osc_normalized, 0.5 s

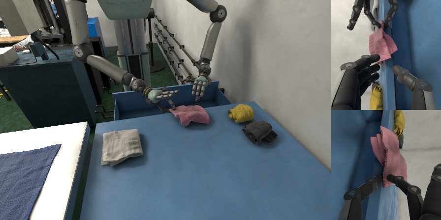R 542 157 851, 73 64 -24, 19 15 97, 9, tips 0 -17 145, 23 99 132, 0 10 147, -23 102 130. L 473 314 858, 85 -49 -21, -18 11 -98, 26, tips 0 23 144, 23 -21 147, 0 -20 147, -23 -20 147. Base. Camera 1197 1 1378, -77 14 -62, 20 98 -2

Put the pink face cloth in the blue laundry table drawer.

[0.001, 0.000, 0.011, 0.000, 0.000, 0.000, 1.00, 0.000, 0.041, 0.000, 0.000, 0.000, 0.000, 0.000, -0.035, 0.001, 0.000, 0.000, 0.000, 0.000, 0.000, 0.000, 0.000, 0.000, 0.000, 0.58, 0.000, 0.000, 0.000, 0.000, 0.000, 0.000, 0.000, 0.000, 0.000, 0.000, 0.000, 0.000, 0.000, 0.000, 0.000]
